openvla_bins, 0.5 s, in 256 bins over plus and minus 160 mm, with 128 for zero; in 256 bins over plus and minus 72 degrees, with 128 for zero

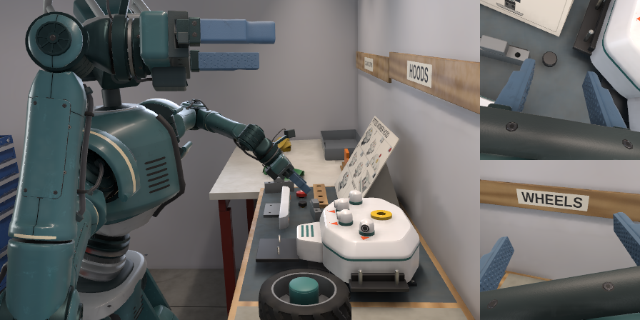R 17 -124 514, 100 -2 9, 9 -2 -100, 110. L 184 74 1330, 73 65 21, 6 24 -97, 54. Base. Camera 550, -7 -97 -24

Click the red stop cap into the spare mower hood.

128 128 128 128 128 128 255 130 119 220 128 126 127 124 128 128 128
